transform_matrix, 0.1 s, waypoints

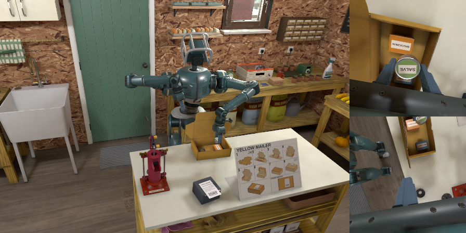R 346 -148 321, 7 27 -96, 99 5 9, 0. L 453 89 119, 0 1 -100, 100 1 0, 50. Base. Camera 1770 -471 1090, -85 16 -50, 17 98 3
right matrix: -0.069 0.995 0.074 0.346 0.961 0.047 0.271 -0.148 0.266 0.090 -0.960 0.321; gripper: 0.000
left matrix: -0.005 1.000 0.001 0.453 1.000 0.005 0.015 0.089 0.015 0.001 -1.000 0.119; gripper: 0.050
base: 0.000 0.000 0.000

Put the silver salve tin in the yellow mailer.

right matrix: -0.069 0.995 0.074 0.347 0.961 0.047 0.272 -0.149 0.267 0.090 -0.960 0.320
left matrix: -0.034 0.999 0.001 0.442 0.999 0.034 0.013 0.049 0.013 0.001 -1.000 0.072; gripper: 0.045
